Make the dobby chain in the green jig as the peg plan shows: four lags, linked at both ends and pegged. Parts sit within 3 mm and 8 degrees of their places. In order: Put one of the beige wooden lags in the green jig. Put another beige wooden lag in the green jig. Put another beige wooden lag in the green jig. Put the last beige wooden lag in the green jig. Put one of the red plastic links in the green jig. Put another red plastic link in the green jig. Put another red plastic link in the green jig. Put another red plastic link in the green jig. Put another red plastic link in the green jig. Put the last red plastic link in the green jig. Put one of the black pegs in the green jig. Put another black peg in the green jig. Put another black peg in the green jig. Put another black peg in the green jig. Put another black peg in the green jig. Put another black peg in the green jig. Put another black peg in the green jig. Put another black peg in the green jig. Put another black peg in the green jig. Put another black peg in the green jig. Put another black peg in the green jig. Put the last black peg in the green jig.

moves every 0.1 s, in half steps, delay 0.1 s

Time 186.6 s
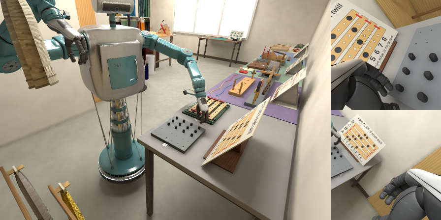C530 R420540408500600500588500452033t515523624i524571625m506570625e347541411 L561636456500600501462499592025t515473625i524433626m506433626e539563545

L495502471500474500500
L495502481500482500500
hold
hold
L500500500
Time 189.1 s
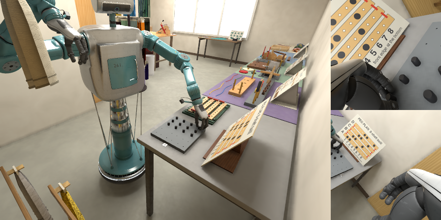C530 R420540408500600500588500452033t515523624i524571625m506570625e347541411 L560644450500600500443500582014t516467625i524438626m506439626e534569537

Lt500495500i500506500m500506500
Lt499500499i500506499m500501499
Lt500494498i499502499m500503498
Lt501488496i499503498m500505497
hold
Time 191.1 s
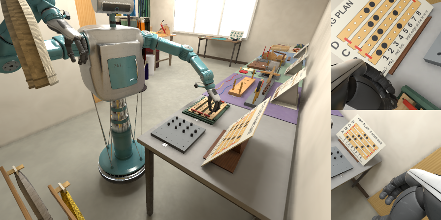C530 R420540408500600500588500452033t515523624i524571625m506570625e347541411 L588631485500600500443500582006t515464625i524443625m506442626e543557565

L568500585i499506498m500507497
L565500581t502487496
L551502566
L538504547i498506498m499507497
L522512526
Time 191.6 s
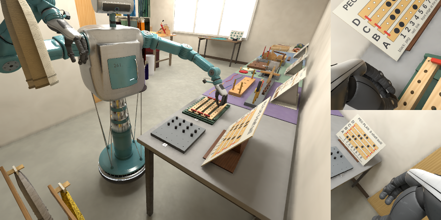C530 R420540408500600500588500452033t515523624i524571625m506570625e347541411 L603631504500600500443500582006t516464625i525443625m507442626e542558570

L508520510
L502516502
Lt501489496i499505498m500506497
Lt501491497m500505498
hold
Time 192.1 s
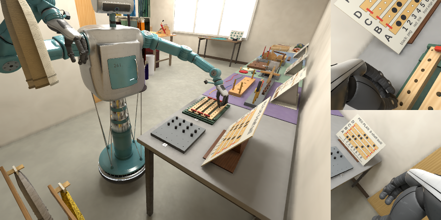C530 R420540408500600500588500452033t515523624i524571625m506570625e347541411 L606634507500600500443500582006t516464625i524442625m506443626e541561569

Li499504499
hold
L500502500
L500504502
L500508502
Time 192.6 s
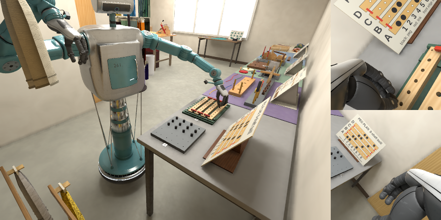C530 R420540408500600500588500452033t515523624i524571625m506570625e347541411 L606634507500600500443500582007t516464625i524442626m507443626e541561569

L500510502
L500512500
L500512500t500490497i499505498
L500512500
L500512500t501489497
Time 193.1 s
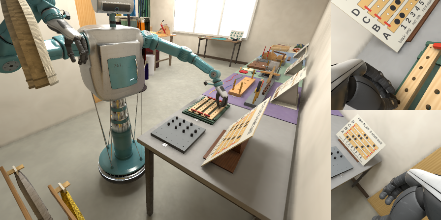C530 R420540408500600500588500452033t515523624i524571625m506570625e347541411 L606637507500600500443500582006t516464625i524442625m507443626e541563568

L500512500
L500512500
L500512500
L500510500
L500510500
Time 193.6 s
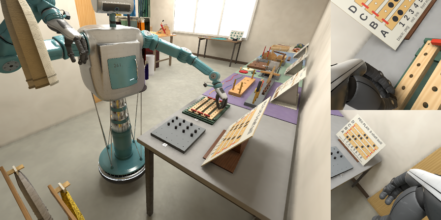C530 R420540408500600500588500452033t515523624i524571625m506570625e347541411 L606640507500600500443500582006t516464625i524442625m507442626e540564566

L500510500
L500508500
Lm499506497
Lt501488496i499505498
Lt501487495i499506498
L500500500t501487496
